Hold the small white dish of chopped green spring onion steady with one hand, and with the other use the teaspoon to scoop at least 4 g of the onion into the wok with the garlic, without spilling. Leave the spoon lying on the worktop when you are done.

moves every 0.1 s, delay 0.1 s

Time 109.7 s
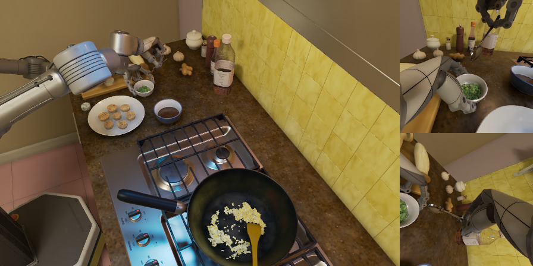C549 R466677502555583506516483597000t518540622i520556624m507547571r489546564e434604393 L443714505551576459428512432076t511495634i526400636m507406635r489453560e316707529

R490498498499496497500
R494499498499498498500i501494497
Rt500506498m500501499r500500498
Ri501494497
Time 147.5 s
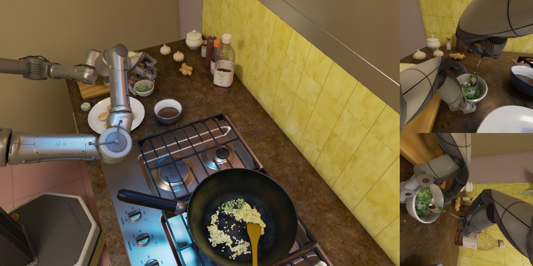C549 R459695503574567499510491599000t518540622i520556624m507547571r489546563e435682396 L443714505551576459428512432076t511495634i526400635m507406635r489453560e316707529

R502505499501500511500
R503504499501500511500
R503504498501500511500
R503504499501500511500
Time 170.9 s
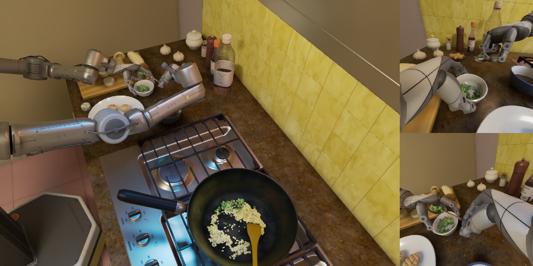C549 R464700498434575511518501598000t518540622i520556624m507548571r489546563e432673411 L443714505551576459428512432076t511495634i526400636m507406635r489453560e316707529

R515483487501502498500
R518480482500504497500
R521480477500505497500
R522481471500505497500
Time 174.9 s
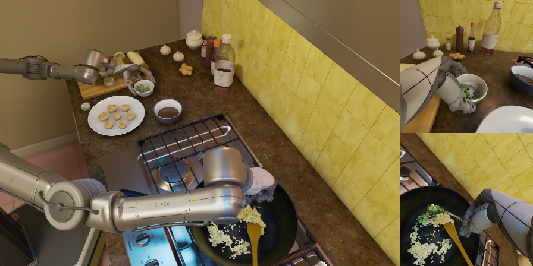C549 R539671342506598481585505552000t518540622i520556624m507547573r489545565e435645326 L443714505551576460428512432076t511495634i526400636m506406635r489453560e315706529

R494494509484500492500
R493493510484500492500m500500501
R492492511484500492500r500500501
R492492513484500493500m500500502
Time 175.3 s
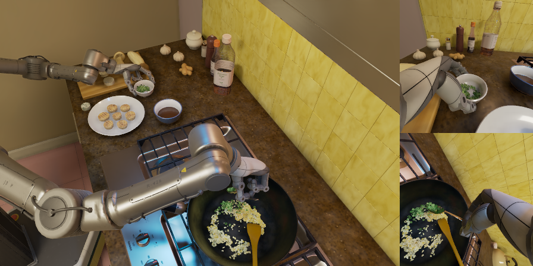C549 R538669345518589458586507551000t518540622i520556624m507547572r489545564e432645321 L443714505551576459428512432076t511495634i526400636m506406635r489453560e315706529

R492492513484500493500
R492492514485500493500r500500501
R492493512487500494500m500500501
R494493510489500495500
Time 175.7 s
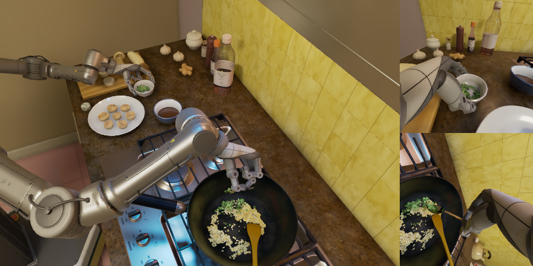C549 R535666349527574438587509549000t518540622i520556624m507547573r489545565e432643320 L443714505551576460428512432076t511495634i526400636m506406635r489453560e315706529

R495495508491500496500
R496496506494500497500
R496497503496500498500
Rm500501498r500500498
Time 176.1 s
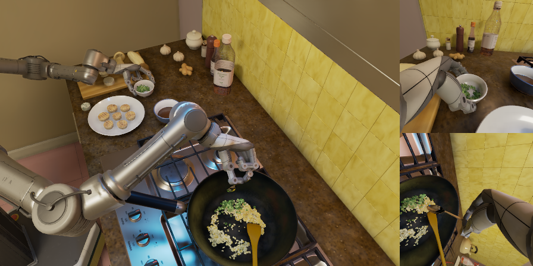C549 R534664353531563429587510547000t518540622i520556624m507547574r489545566e432643321 L443714505551576460428512432076t511495634i526400636m506406635r489453560e315706529

hold
Rm500501498
Rr500500499
hold
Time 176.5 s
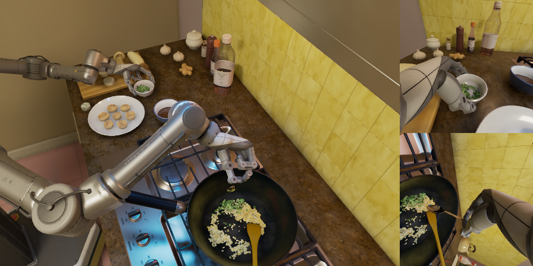C549 R534663353532562428587510547000t518540622i520556624m507548572r489545564e432643321 L443714505551576460428512432076t511495634i526400636m506406635r489453560e315706529

hold
hold
R498498501
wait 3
R498497504501499501500 Lt501492500i499503500m500503500
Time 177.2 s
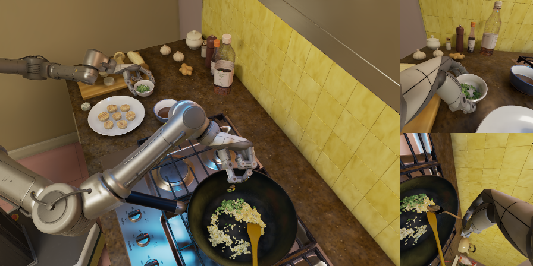C549 R534663353531562428587510547000t518540622i520556624m507548572r489545563e432643321 L443714505551576460428512432076t511495634i526400636m506406635r489453560e315706529

R497494509502499502500 Lt500501500i500501500m500501500
R497490516503498504500 Li500499500m500499500
R496487522504497506500
R495487529506495508500 Lt500499500i500499500m500499500
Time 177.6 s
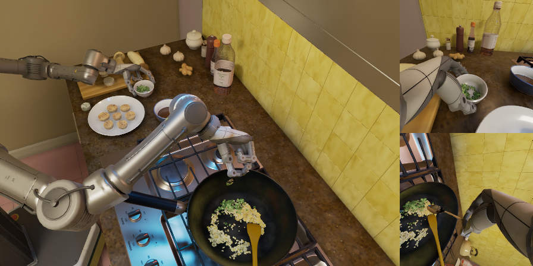C549 R533661358530566431586513550000t518540622i520556624m507548572r489545563e434642324 L443714505551576460428512432079t511497634i526399635m506405635r489453560e315706529

R495488536507495509500 Lt500501500i500499500m500498500
R494491542508495510500 Lt499504500i500495500m500494500
R493495546508494511500 Lt499509500i500492500m500488500r500502505
R493500548507494512500 Lt498510500i500491500m501487500r500503507
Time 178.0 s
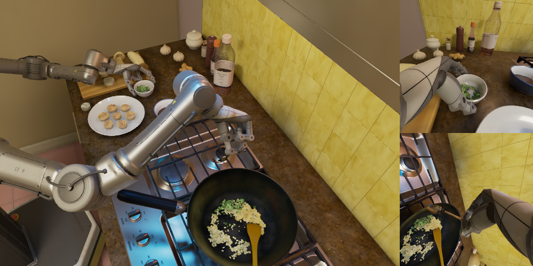C549 R532658375525577441579519558000t518540622i520556624m507548572r489545563e439642335 L443714505551576460428513432086t510500634i526395635m506401635r489453560e315706529

R493506548507495511500 Lt499509499m501489500r500503507
R492511548507495511500 Lr500501506
R491513548507495510500
R490515548508496510500
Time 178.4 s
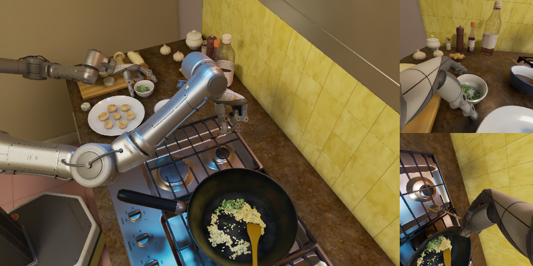C549 R529662396515586451570526566000t518540622i520556624m507548572r489545563e443642350 L443714505551576460428512432104t509510633i526388635m507388636r489457569e315706529

R490516548509496510500 Lr500500501
R490516547510497509500 Lr500500501
R489518545511498509500
R488519544513498509500
